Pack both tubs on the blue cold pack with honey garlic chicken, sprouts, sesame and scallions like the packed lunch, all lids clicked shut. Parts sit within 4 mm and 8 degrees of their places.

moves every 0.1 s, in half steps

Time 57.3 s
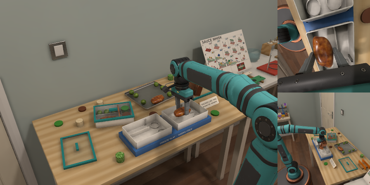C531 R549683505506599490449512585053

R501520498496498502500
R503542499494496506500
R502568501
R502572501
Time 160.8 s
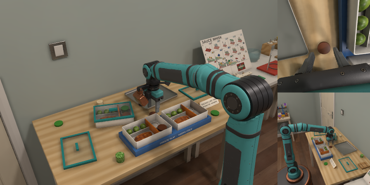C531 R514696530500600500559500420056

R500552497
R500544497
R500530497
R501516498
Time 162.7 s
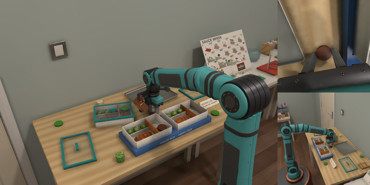C531 R514704530500600500559500420045

R456420515
R425414527
R391426539
R373444547
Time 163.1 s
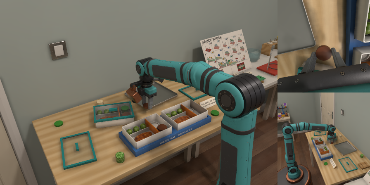C531 R504690534500600500560500420045

R362464552
R356476553
R356486553
R356492553
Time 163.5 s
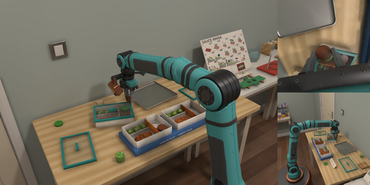C531 R480685543501600500559500420045

R356496553
R356498553
R360502551
R370508548
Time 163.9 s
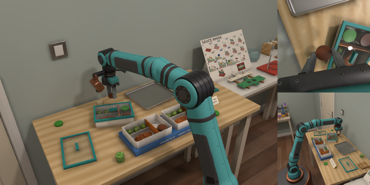C531 R455685552501600500559500420045

R400518538
R432526524
R469522512
hold
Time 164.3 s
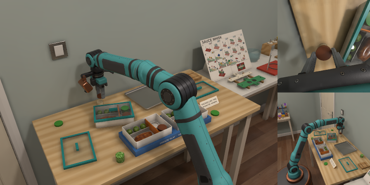C531 R441688558501600500559500420045

R500502500
hold
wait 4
R504496501
hold
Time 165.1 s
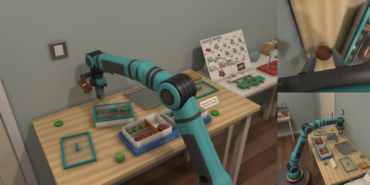C531 R440690558500600500560500420045

hold
hold
hold
R494518495
R486538492
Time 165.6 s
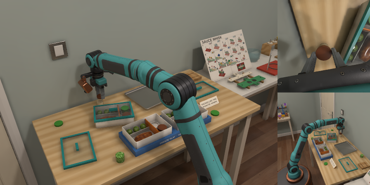C531 R440690558500600500559500420045

R486552492
R494548495502500501500
R500540497
R503534500
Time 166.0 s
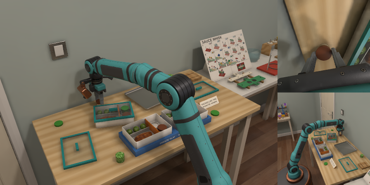C531 R438698557500600501559501420045

R503530500
hold
hold
hold
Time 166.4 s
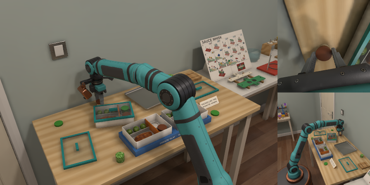C531 R438698557499600502560502420045

R501526498
R501524498
R501512498
R501500498
R503498500
R503498500498500499510
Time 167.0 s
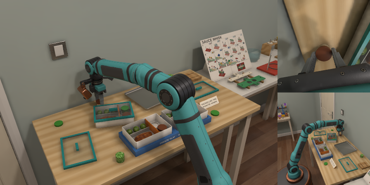C531 R438699557500600501559501420045

R503494500498500499504
R503490500497500500500
R504486498499500502500
hold
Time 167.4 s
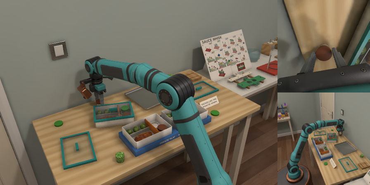C531 R438698557500600500559500420049

hold
hold
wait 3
R501498498500500500497
hold
